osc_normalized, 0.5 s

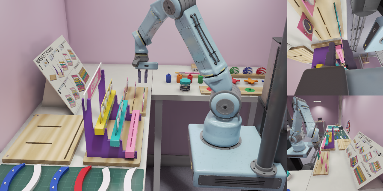R 402 -231 953, 0 26 -96, -100 -1 0, 16. Base. Camera 308 1057 1498, 6 -90 -44, -100 -6 0

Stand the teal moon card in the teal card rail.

[-0.038, -0.127, -0.132, 0.001, 0.004, -0.007, 0.56, 0.000, 0.000, 0.000]
